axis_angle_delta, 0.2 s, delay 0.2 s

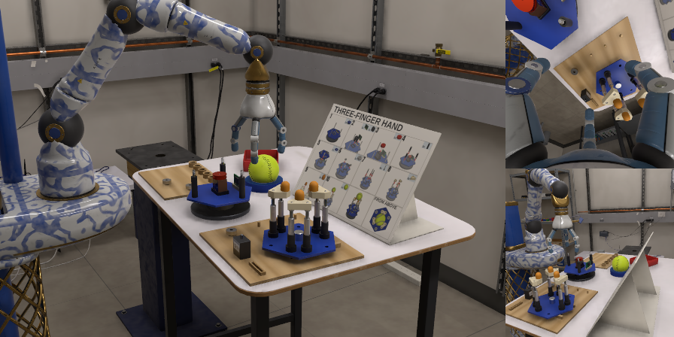R 495 -245 213, -1 0 -100, 45 -89 0, 117, tips 0 -71 147, 56 32 147, -55 31 147. Base. Camera -172 -1566 650, 42 85 -31, 89 -45 -1

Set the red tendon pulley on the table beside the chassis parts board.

position: -1.9 9.2 -1.3; rotation: 0.25 0.04 -0.97 1.4; gripper: 8.5; thumb: 0.0 1.5 0.0; index: -1.6 -0.9 0.0; middle: 1.6 -0.9 0.0
base: 0.0 0.0 0.0
